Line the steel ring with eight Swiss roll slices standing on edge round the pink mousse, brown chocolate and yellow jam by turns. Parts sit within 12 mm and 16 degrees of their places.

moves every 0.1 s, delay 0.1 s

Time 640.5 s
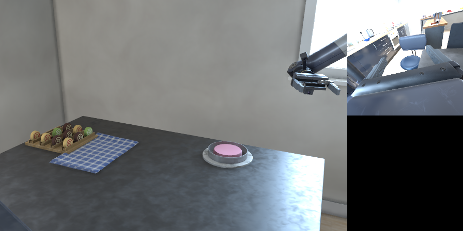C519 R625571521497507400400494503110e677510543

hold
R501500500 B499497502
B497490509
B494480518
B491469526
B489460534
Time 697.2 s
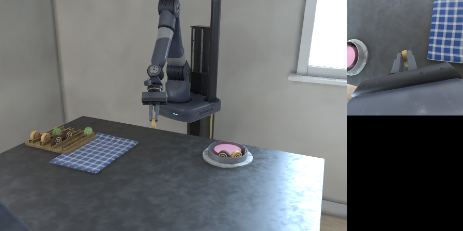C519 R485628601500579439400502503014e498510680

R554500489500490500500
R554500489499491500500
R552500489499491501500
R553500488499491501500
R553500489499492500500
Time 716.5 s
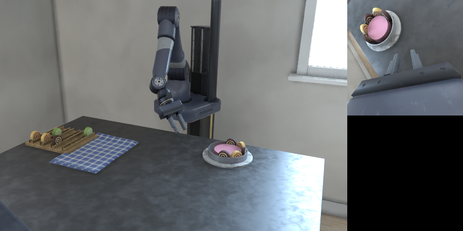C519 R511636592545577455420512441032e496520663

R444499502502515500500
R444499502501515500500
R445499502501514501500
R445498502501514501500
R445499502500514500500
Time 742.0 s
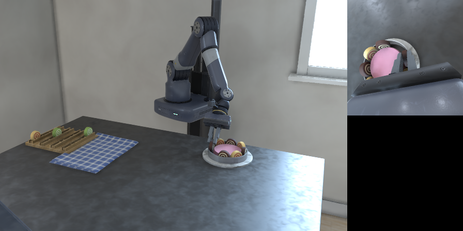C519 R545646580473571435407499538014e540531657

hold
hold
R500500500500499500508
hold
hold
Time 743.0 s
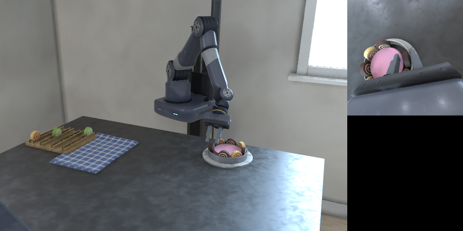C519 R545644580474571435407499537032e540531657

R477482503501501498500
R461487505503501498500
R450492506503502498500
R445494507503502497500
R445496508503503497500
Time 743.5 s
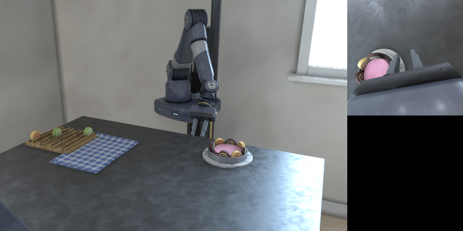C519 R527638582475575438408501539032e528523661

R445497507503503497500
R445498507502504497500
R445498507501504497500
R445499508501504497500
R445498507500504497500
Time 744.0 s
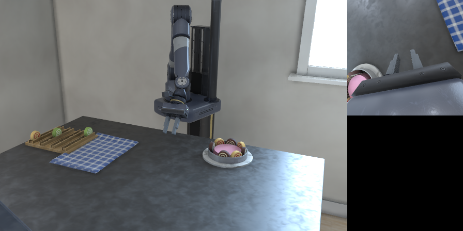C519 R497637585476579443411505544032e511519663

R445498507499504498500
R446498507499504498500
R446499507498504497500
R445499507498504498500
R444499507498503498500
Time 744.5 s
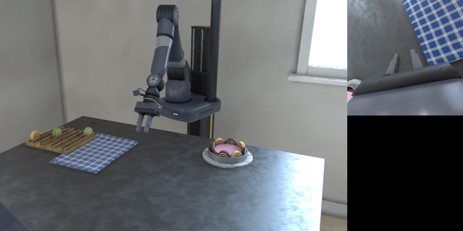C519 R467636588476579443414511551032e495518665

R445498507497503498500
R445498507497503499500
R446498507497502500500
R445499507497501500500
R445499507497501500500
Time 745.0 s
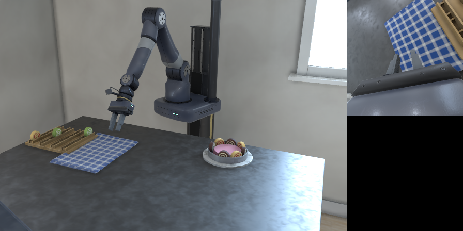C519 R437636591476576440417516553032e479522668

R445499507497501500500
R445499507497500501500
R446499506497499501500
R444499507497498502500
R445499507498498503500
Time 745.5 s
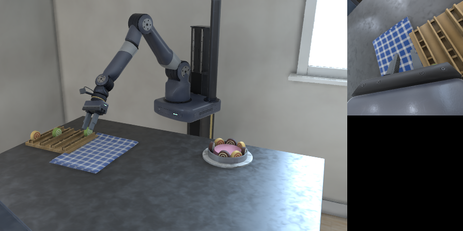C519 R407636594476573436417518552032e463529671

R446499507498498503500
R445499507499497504500
R444500507499496505500
R446500507499496505500
R445501507500496506500
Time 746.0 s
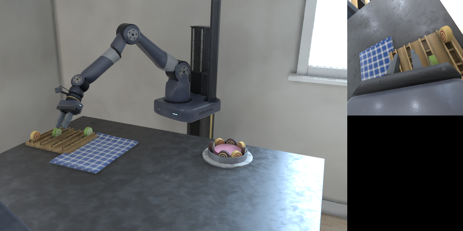C519 R377637597475570433412513546032e448541674

R450501506500497507500
R454501506500497507500
R462501505500497506500
R473503504501498504500
R482504502501499503500
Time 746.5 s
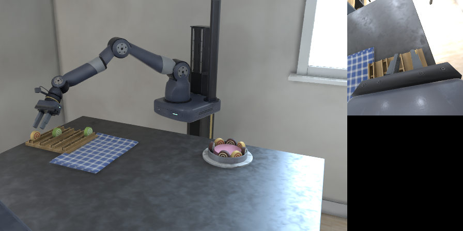C519 R352638600473568432409504540032e435558676

R487503502500499503500
R492501502500499502500
hold
hold
hold
hold
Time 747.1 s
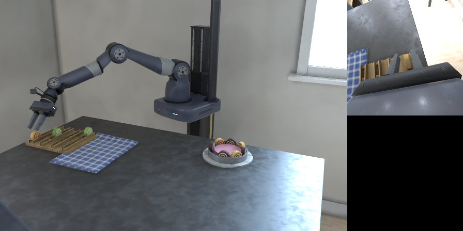C519 R347639601472567432408500539032e432565677

hold
R502499499
hold
hold
R501499501
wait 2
R500504501500501500500
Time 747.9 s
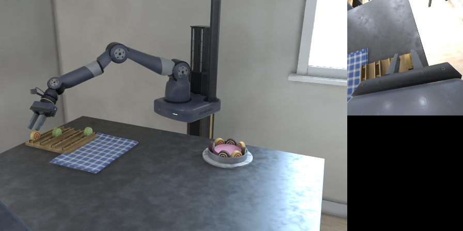C519 R347639600472567432408500539032e432564676

R500508502501502500500
R501511502
R501510502
R501508502
R501504501
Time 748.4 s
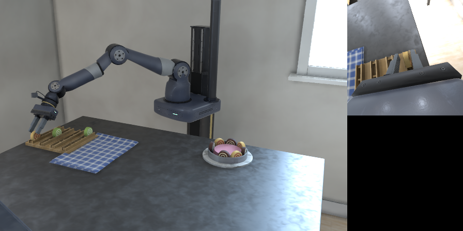C519 R347645601470568433409500540032e431566676

R501501501
hold
hold
R500499500500500500485
hold
R501500501
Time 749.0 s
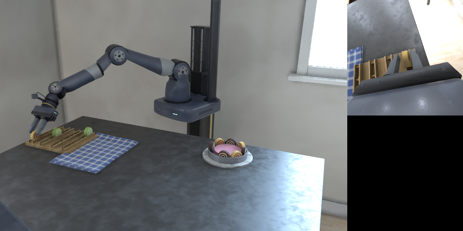C519 R347645601470568433409500540032e431567676

hold
hold
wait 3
R501499500500500500497
hold
hold
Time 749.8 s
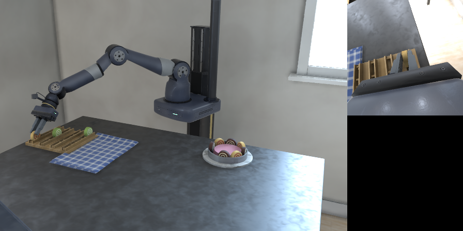C519 R347645601470568433409500540015e431567676

hold
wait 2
R500491501
R502482500
R511477499
R524479496500499498500
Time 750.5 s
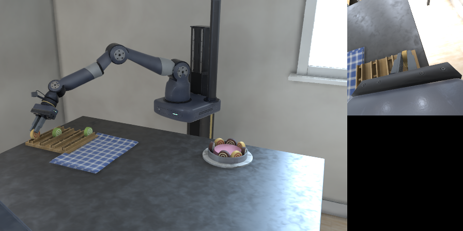C519 R347642601470568433409500541014e432564676

R537484493500498496500
R548490492500497495500
R553493491501497495500
R553494491501497496500
R554496490501496496500
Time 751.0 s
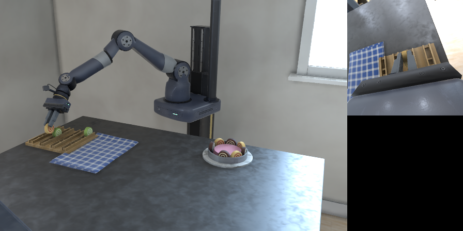C519 R368634598477570432407506537014e442547675

R555496490501496496500
R554497490500496497500
R554497491500495497500
R553497491501495497500
R554497491501495498500
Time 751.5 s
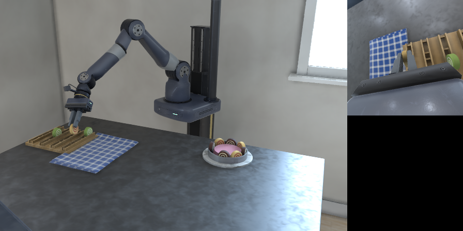C519 R397633592486572432406511531014e454535672

R554498491501495499500
R554498491501494499500
R553497491501494499500
R552497491500494499500
R553498491500493500500
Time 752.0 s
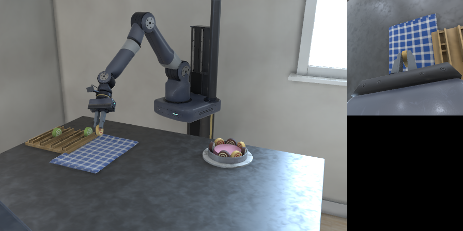C519 R426632587494574433403513522014e468526670

R554499491501493500500
R555499491501493500500
R554498491500492501500
R554498491500492501500
R552498491500492501500
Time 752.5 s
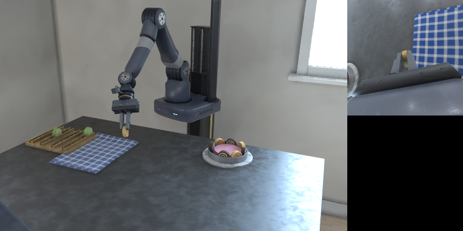C519 R456631582503574433401512509014e480522667

R553499491500492501500
R552499492499492501500
R554498491499491501500
R553498491499491502500
R553499491499491502500
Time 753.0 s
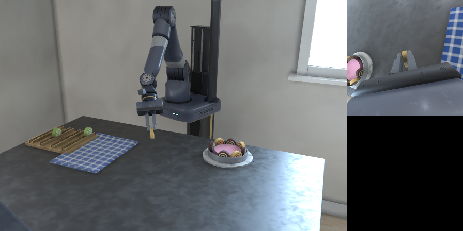C519 R485631577511574434401509494014e493520664

R552499491499491502500
R554499491498491502500
R554500491498491501500
R554500491498491501500
R551499491498492502500
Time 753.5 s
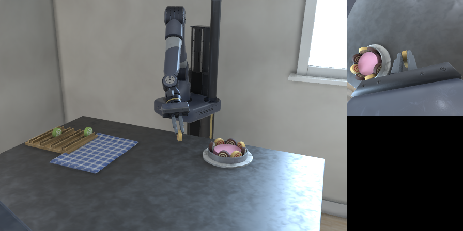C519 R514631572519573435403505477014e505520661

R551500492497492502500
R547501492497493501500
R538501493498494500500
R528502496499496501500
R521504497499497501500
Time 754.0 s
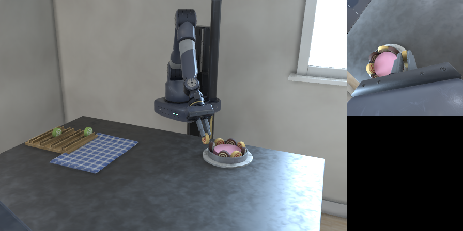C519 R540632567526571435407501464014e517523657

R516504498
R509502499500499500500
R503500500500499500500
R499499501
hold
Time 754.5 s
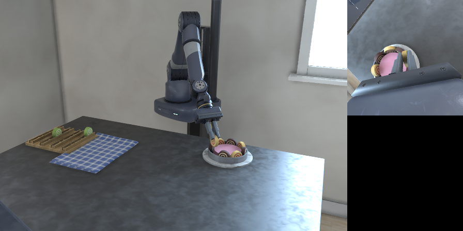C519 R548634566527571435408499461014e521525656

hold
hold
hold
R499499501
R498499502
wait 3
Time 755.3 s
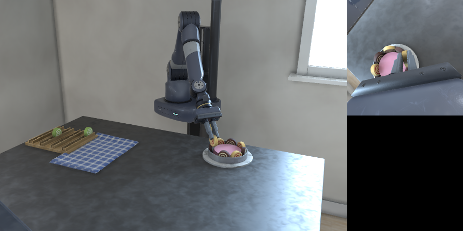C519 R547634566527571435408500461014e520525656

R501507500501500500500
R502514500
R501518501501500500500
R500518501502500500500
R500517501
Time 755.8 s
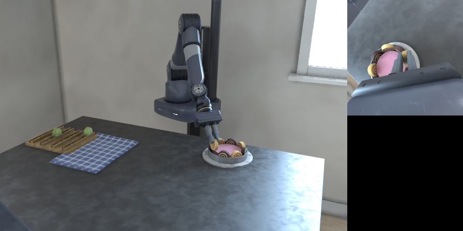C519 R547639566527572436408500461014e521528653

R500516501501500501500
R500512501501500501500
R500507501
hold
R499500501
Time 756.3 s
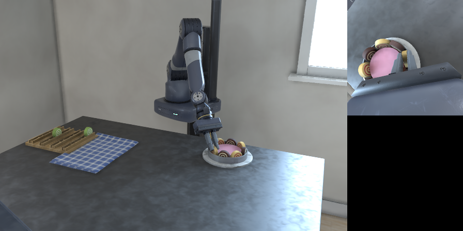C519 R548647566526574438408500461014e522533649

hold
hold
R500499501500500500508
hold
hold
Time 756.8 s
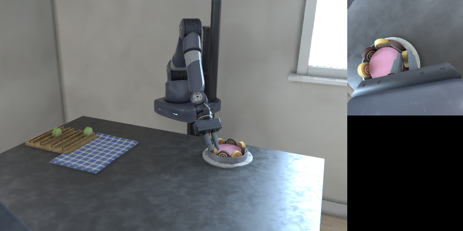C519 R547647566526574438408500461022e522533649

hold
R500498501500500500510
R500493501499500500500
R499485501498500499500
R499478502497500499500
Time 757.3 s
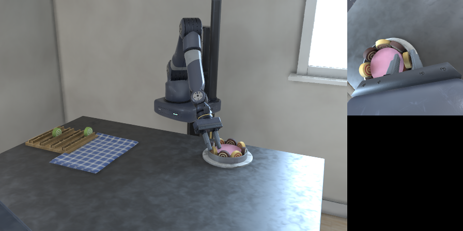C519 R548645566526573437408500461032e522532649

R499474503497500499540
R497469509497500500540
R493464516497500500540
R489466525497501499540
R487471532499501499540
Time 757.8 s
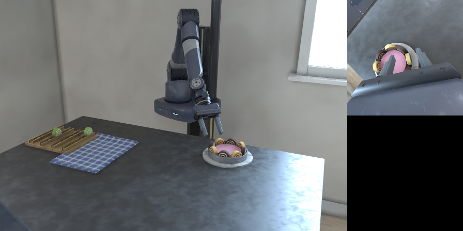C519 R545629571527569433408499461063e520522659

R487478532500501500540
R488485529501502501533
R490491523
R493493517
R496497510
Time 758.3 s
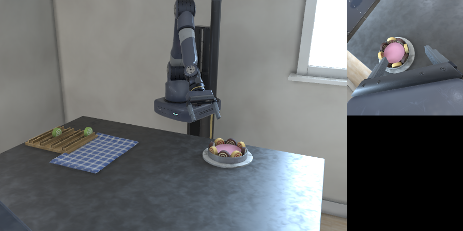C519 R539620585525570433407499464108e516512675

hold
hold
hold
hold
hold
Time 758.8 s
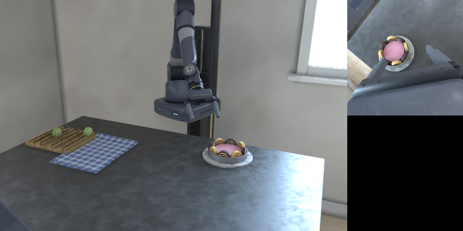C519 R539620587525570433407499464110e515511677

hold
hold
hold
hold
hold
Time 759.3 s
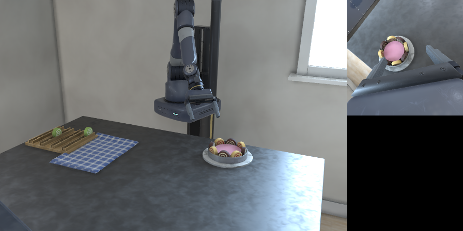C519 R539620587525570433407499464110e515511677

done
